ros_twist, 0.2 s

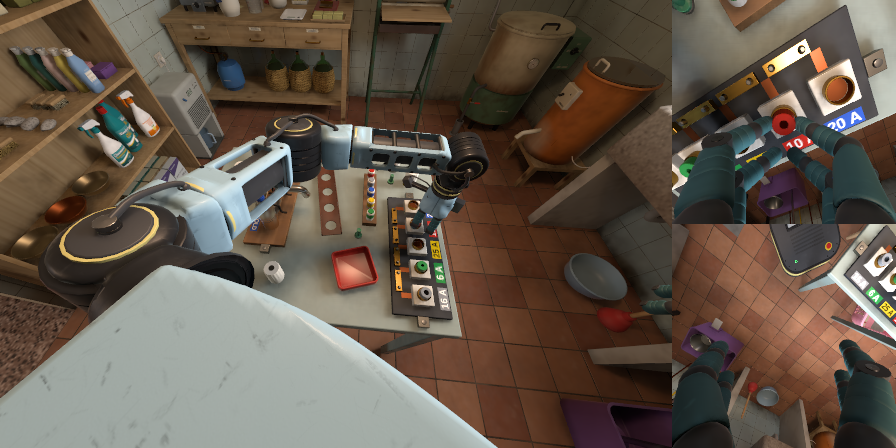R 388 -322 254, 0 0 -100, 38 93 0, 112, tips 19 -66 131, 19 66 131, -19 66 131, -19 -66 131. L 509 33 50, 0 0 -100, 100 0 0, 19, tips 19 17 131, 19 -18 131, -19 -10 129, -19 11 129. Base. Head 35 57. Camera 111 38 548, 44 31 -84, 57 -82 0

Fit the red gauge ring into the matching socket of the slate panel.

right_twist: {linear: {x: 0.000, y: 0.000, z: 0.000}, angular: {x: 0.00, y: 0.00, z: 0.00}}
right_gripper: {position: 0.112}
right_thumb: {thumb_x: 0.000, thumb_y: 0.000, thumb_z: 0.000}
right_index: {index_x: 0.000, index_y: 0.000, index_z: 0.000}
right_middle: {middle_x: 0.000, middle_y: 0.000, middle_z: 0.000}
right_ring: {ring_x: 0.000, ring_y: 0.000, ring_z: 0.000}
left_twist: {linear: {x: 0.000, y: 0.000, z: 0.000}, angular: {x: 0.00, y: 0.00, z: 0.00}}
left_gripper: {position: 0.024}
left_thumb: {thumb_x: 0.000, thumb_y: 0.026, thumb_z: 0.004}
left_index: {index_x: 0.000, index_y: -0.031, index_z: 0.004}
left_middle: {middle_x: 0.000, middle_y: -0.028, middle_z: 0.002}
left_ring: {ring_x: 0.000, ring_y: 0.028, ring_z: 0.002}
cmd_vel: {linear: {x: 0.000, y: 0.000}, angular: {z: 0.00}}
head: {pan: 0.00, tilt: 0.00}
